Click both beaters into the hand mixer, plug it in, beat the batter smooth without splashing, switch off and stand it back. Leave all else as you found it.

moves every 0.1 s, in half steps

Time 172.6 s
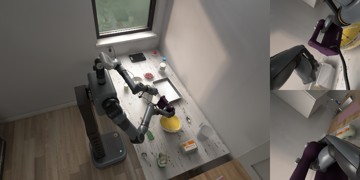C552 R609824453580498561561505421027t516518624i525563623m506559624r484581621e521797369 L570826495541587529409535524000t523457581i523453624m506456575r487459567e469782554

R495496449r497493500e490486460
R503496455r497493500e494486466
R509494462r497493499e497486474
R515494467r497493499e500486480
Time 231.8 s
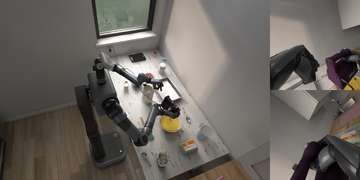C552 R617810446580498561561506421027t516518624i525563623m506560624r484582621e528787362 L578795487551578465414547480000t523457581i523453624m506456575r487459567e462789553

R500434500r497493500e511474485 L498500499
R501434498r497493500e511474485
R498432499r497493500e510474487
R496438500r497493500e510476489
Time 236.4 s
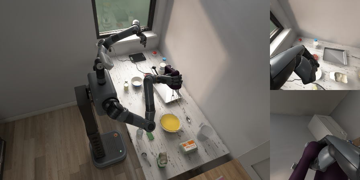C552 R595713457593500537533458416027t518518625i525563623m506559624r484580621e542781389 L537740577514584447450460423000t523457581i523453624m506456575r487459567e440739572

R480434510491506496500r497494499e514488542
R483450508495504497500r497494500e514482526
R488468503r497494500e509488513
Rt506534492r497494500
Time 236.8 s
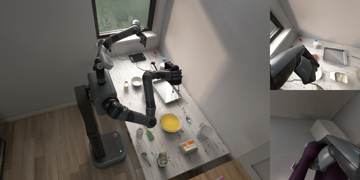C552 R592704459594499535530453417027t518518625i525563623m506559624r484580621e544778396 L537741577514584447450460423000t523457581i523453624m506456575r487459567e440739572

R497496496501500503500r497494500
Rr497494500
Rt505534492r497494500 L496498498499500502500
R496494500r497494499
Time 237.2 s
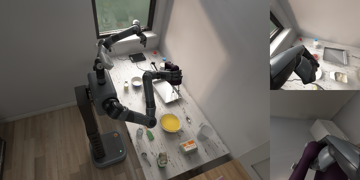C552 R593704459594499534530453417027t517518624i525563623m506559624r485579621e544778396 L537740577513584447450459423000t523457581i523453624m506456575r487459567e440739572

Rr497494499
Rr497494500
Rr497495500 B498500505
Rr497494500 B495500515
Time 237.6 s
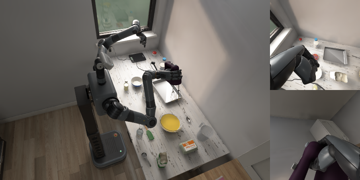C552 R592705459594500535530453417027t517518624i525563623m506559624r485579620e544778396 L537741577513584447451459423000t523457581i523453624m506456575r487459567e440739572

Rr497494500 B491500528
R488492501r497494500 L488498501 B487499541
R485492504500500500500r497494500 L485498504 B483499552
Rr497494500 L483496503 B481499560
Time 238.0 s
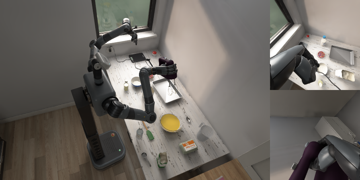C552 R583705477588499547541452422027t517518624i525563623m506559624r485579621e543778406 L512741586520584449462459417000t523457581i523453624m506456575r487459567e420739569

R487492500r497494500 L487496500 B478499566
Rr497494500 B476498571
R496494494r497494500 L496496494 B475498575
Rr497494500 B474498576
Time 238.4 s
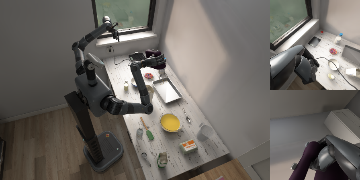C552 R561704503576499565557452433027t517518624i525563623m506559624r485579621e539778424 L468741594531584455481459411000t523457581i523453624m506456575r487459567e383739557

R495494496r497494500 B474498575
Rr497494500 B476498573
Rr497494500 L497498496 B477498569
Rr497494500 B479499562
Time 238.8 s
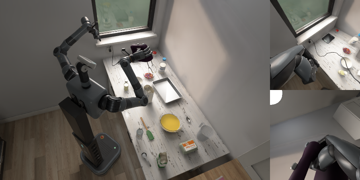C552 R534704523560499580570452447027t517518624i525563623m506559624r485579621e531778442 L423741591540584463501459409000t523457581i523453624m506456575r487459567e349739536

Rr497494500 B482499552
R505496494501500503500r497494500 B485499543
Rr497494500 L506498496 B489499533
R506498496t505534492r497494499 B493499522
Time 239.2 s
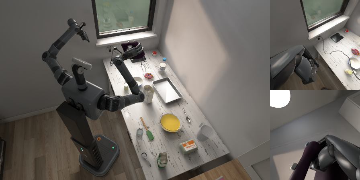C552 R518704531550499587576452456027t517518624i525563623m506559624r485579621e523778451 L400740585545584468512459409000t523457581i523453624m506456575r487459567e331739520

Rr497494499 L504500500
R505498498r497494500 L506500501
Rr497495500
Rr497495500
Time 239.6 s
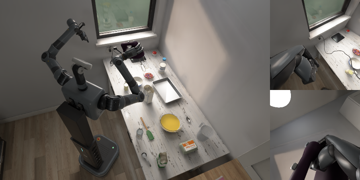C552 R519705532549499587576452456027t517518624i525563623m506559624r485579621e523778452 L400741585545584468512459410000t523457581i523453624m506456575r487459567e329739518

Rr497494500
Rr497494500
Rr497494500
R495494497499500502500r497494500
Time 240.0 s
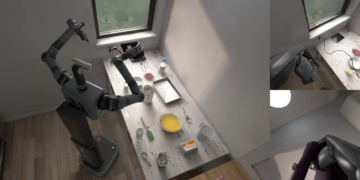C552 R518704531549499587576452456027t517518624i525563623m506559624r485579621e523778451 L399740585545584468512459410000t523457581i523453624m506456575r487459567e330739518

Rr497494500
Rt505534492r497494500 L501500498
Rr497494500
Rr497494500
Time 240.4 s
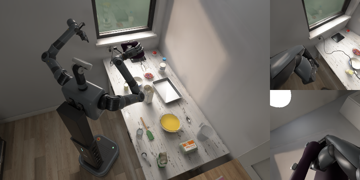C552 R519705532549499587576452457027t517518624i525563623m506559624r485579621e523778452 L400741585545584468512459410000t523457581i523453624m506456575r487459567e329739518

Rr497494500
Rr497494500
Rr497494500
Rr497494500
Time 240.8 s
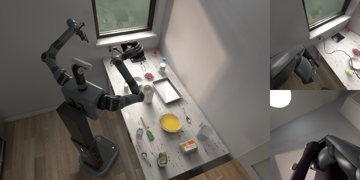C552 R518704532549499587576452457027t517518624i525563623m506559624r485579621e523778452 L399741585545584468512459410000t523457581i523453624m506456575r487459567e329739518

R497510496496502500500r497494500 L499498497
R492532494490504493500r497494500
R488558492484508488500r497494499
R485578491481512484500r497494499
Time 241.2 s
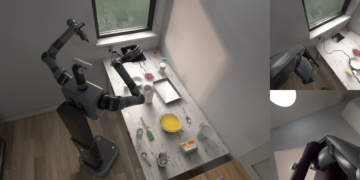C552 R517712531552502586572445458027t517518624i525563623m506559624r485579621e524781448 L400741585545584468512459410000t523457581i523453624m506456575r487459567e329739518

R484592492478514481500r497494500e514522456
R481598493474512479500r497495500e514516456
R483598494474512481500m500497499r497495500e509518462
R484598497475514482500r497494500e504520469
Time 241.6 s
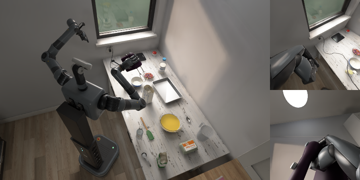C552 R514737530562507578555425463027t518518624i525563623m506559624r485579621e526785438 L400741585545584468512459410000t523457581i523453624m506456575r487459567e329739518

R487598499475512482500r497494500e489534466
R488600497477510483500r497494500e480544462
R488602497477510483500r497494499e482534467
R488600497479510484500t503534492r497494499e489520477
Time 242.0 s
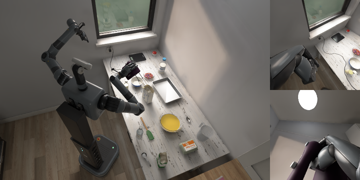C552 R512758530568510572542414472027t519518625i525563623m506559624r485578621e524793431 L400741585545584468512459410000t523457581i523453624m506456575r487459567e329739518

R492600498478510485500r497495499e491516482
R493602501480508486500i498478492r497495500e484522482
R495600502480506486500r497495500e469536477
R495600502481506489500t502534492r497495500
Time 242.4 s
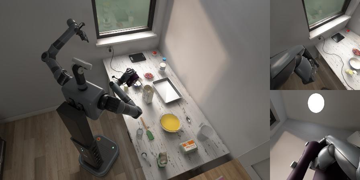C552 R511784530575511566529406483027t519518625i525563623m506559624r485578621e519798426 L400741585545584468512459410000t523457581i523453624m506456575r487459567e329739518

R495602502481506489500r497494499
R495600502481506489500r497494499
R499598502481504489500r497494499e480512504
R504592502485504491500t501534492r497494499e483510508
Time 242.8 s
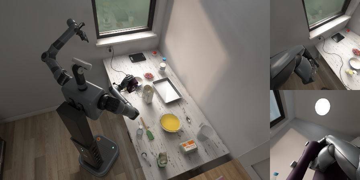C552 R511804531578511562520402492027t520518625i525563623m506559624r485577621e513803426 L400741585545584468512459410000t523457581i523453624m506456575r487459567e329739518

R507582503486504493500r497495499e482510509
R507570503488502497500r497495499e481510509
R510562502490500498500r497495499e482508509
R514562502492500498500t500534492r497495499e483508512
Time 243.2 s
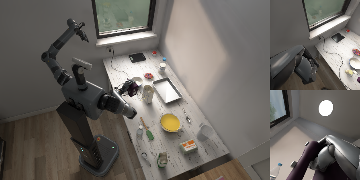C552 R514821532580511560516401497027t520518625i525563623m506559624r485577621e509805428 L400741585545584468512459410000t523457581i523453624m506456575r487459567e329739518

R516562503492500498500r497495499e482508516
R516562503492500498500r497495500e478508518
R514554504r497495500
R512544503494500499500r497495499
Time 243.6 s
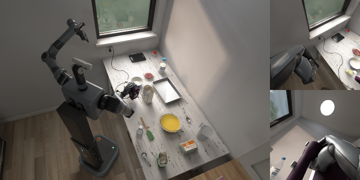C552 R518836533580511559514401500027t520518625i525563623m506559624r485577621e503807432 L400741585545584468512459410000t523457581i523453624m506456575r487459567e329739518

R506526501t499534492r498494499
R501508498r498494499
Rr498495499
Rr498495499
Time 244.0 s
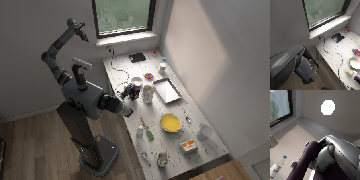C552 R518839533580512559514401500027t519518625i525563623m506559624r485577621e501807433 L400741585545584468512459410000t523457581i523453624m506456575r487459567e329739518

Rr498495499
Rr498495499
R500496500i498479492r498495499
R502496501t499534492r498495499
R500496500r498495499
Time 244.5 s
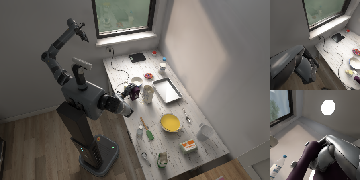C552 R519839533580512559514401501026t519518625i525563623m506559624r485577621e501807434 L400741585545584468512459410000t523457581i523453624m506456575r487459567e329739518

Rr498495499
Rr498495500
Rr498495500
R498500499496500498500r498495499
R497514496491504496500r498494499
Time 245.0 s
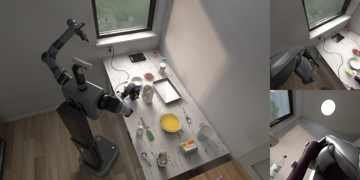C552 R519840533580512559514401501026t519518625i525563623m506559624r485577621e501807434 L400741585545584468512459410000t523457581i523453624m506456575r487459567e329739518

R496528494487506494500r498494499
R494528493488506497500r498495499
R495522496492504498500r498495499
R497516496494502499500t498534493r498495499
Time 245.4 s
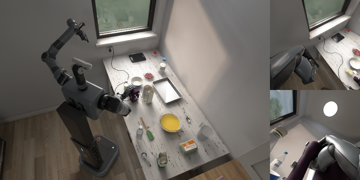C552 R519846532583513555511401506026t519518625i525563623m506559624r485577621e496808436 L400741585545584468512459410000t523457581i523453624m506456575r487459567e329739518

R499512497r498495499
R498512499r498495499
R498512499t499534492r497495499
Rr497495500
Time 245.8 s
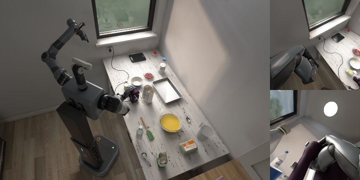C552 R518849532583513555511401506026t518518625i525563623m506559624r485578621e493808438 L400740585545584468512459410000t523457581i523453624m506456575r487459567e329739518

R499502497r497495500
Rr497494500
Rr497494499
R500504496498500499500t499524496i499485496r499496499
Rt500507500i500495499m500499500r499499500
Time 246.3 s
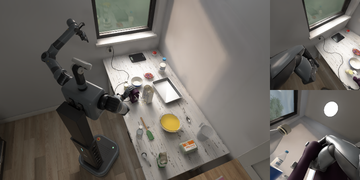C552 R518849533583513555511401506027t518518624i525563623m506559624r485578621e493808438 L399741585545584468512459410000t523457581i523453624m506456575r487459567e329739518

Rt500499500i500501500m500501500r500501500
Rt500499500m500501500r500502500
Rt500499500i500500499m500502500r500502500
Rt500499500i500501500m500502500r500503500
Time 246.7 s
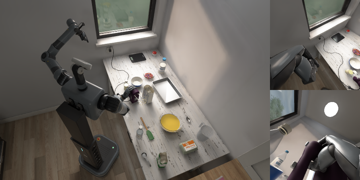C552 R518849532583513555511401507033t518515625i525567623m506562625r484581621e493808438 L399741585545584468512459410000t523457581i523453624m506456575r487459567e329739518

Rt499496499i500505500m500509499r499506500
Rt499491499i501514501m500519500r499513500
Rt498489498i502519500m500519500r499515499
Rt499494499i501513500m500514500r499510500
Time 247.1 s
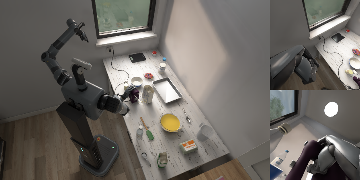C552 R518849532583513555511401507054t517507624i526579624m506578625r483593621e493808438 L399740585545584468512459410000t523457581i523453624m506456575r487459567e329739518

Rt500501500i500505500m500506500r500501500
Rt500505500r500496501
Rr501494500
Ri500499500r501494500
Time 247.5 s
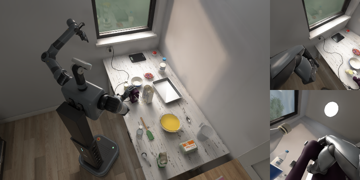C552 R518849532583513555511401507058t517509623i527584624m506584625r483592621e493808438 L399740585545584468512459410000t523457581i523453624m506456575r487459567e329739518

R500498500t500497500i500503500m500504500r500499500
Rt500491500i501509500m500510500r499507500
R500496500t500486500i501514500m500515500r499513500
Rt500486500i501512500m500513500r499512500
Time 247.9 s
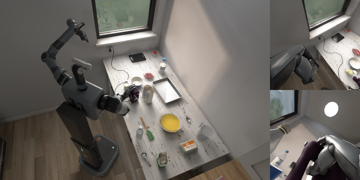C552 R518849532583513555511401507074t517502623i528592625m506593625r483597621e493808438 L399740585545584468512459410000t523457581i523453624m506456575r487459567e329739518

Rt500491500i501508500m500508500r499506500
Rr500500499
R497500496r500498500
R482496487r500498500
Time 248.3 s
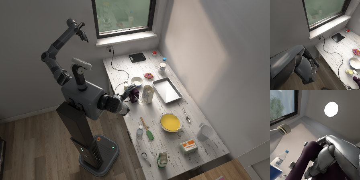C552 R518849531583513555511401507091t517493623i529601625m506600625r482602621e493808437 L399740585545584468512459410000t523457581i523453624m506456575r487459567e329739518

R462492473e511508481
R445490463e506510472
R436490457e491518458
R433486455e481522451
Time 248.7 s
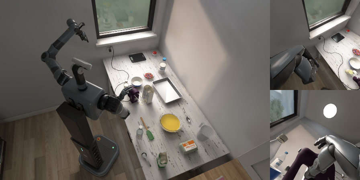C552 R505847523583514555511401507091t517492623i529601625m506600625r483601621e494811430 L399740585545584468512459410000t523457581i523453624m506456575r487459567e329739518

R433482455e476522447
R433474455e472522443
R433464455e467520438
R440458459e475514446
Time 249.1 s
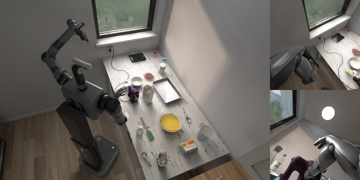C552 R490841514583514555512401508091t517492623i529601625m506600625r483601621e488815417 L399740585545584468512459410000t523457581i523453624m506456575r487459567e329739518

R446460464e475510455
R458470471e471508462
R471478482501500498500e479506475
R486488491
